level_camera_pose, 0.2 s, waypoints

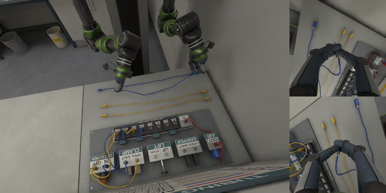R -164 573 363, -33 93 -17, 11 22 97, 0, tips 0 -3 141, 12 0 143, -12 14 146. L 239 551 440, 25 97 -8, 43 -19 -88, 0, tips 0 4 141, 12 0 143, -12 -14 147. Base. Camera 707, -4 87 48, 100 5 0
R459643341467593483511522597000t500500500i500500500m500500500 L560638360525597492543481412000t500500500i500500500m500500500 B500500500

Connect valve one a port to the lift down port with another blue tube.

R485642330497593463547534582000t500512494i500494497m500483493 L565636347509593463572469438000t500478484i500516490m500527486
